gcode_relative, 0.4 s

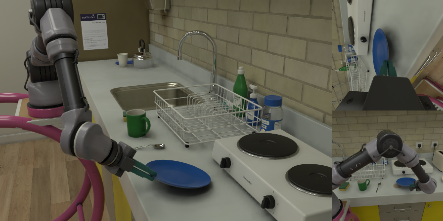R 476 -682 57, 74 19 -65, -62 -17 -76, 3. Camera 253 -1552 549, 28 90 -32, 95 -31 -3

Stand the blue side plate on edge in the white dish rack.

G91 G1 X12.0 Y3.2 Z54.1 A-3.9 B14.9 C-0.7 S0.0
